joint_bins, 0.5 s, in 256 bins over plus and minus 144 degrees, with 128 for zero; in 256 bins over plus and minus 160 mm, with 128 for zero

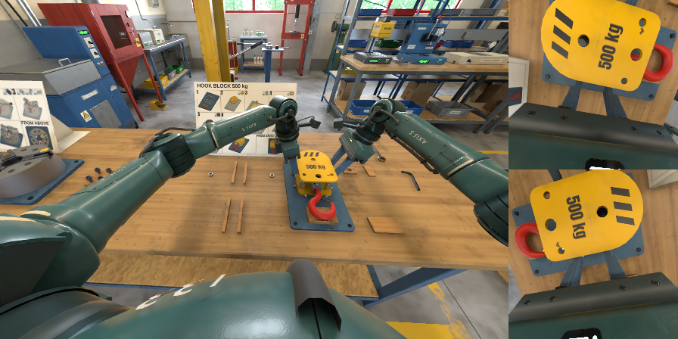R joints 76 24 -68 56 -91 90 -71, 594 -139 949, -6 33 -94, 98 19 0, 40. L joints 75 11 -69 65 -102 84 -29, 566 -5 947, 5 -30 -95, -98 -20 1, 40. Torso joints 405. Base. Head 14 43. Camera 111 20 1338, 71 18 -68, 25 -97 0

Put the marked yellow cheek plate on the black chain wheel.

128 127 128 125 128 128 126 92 128 126 127 125 127 127 127 92 128 128 128 128 128 128
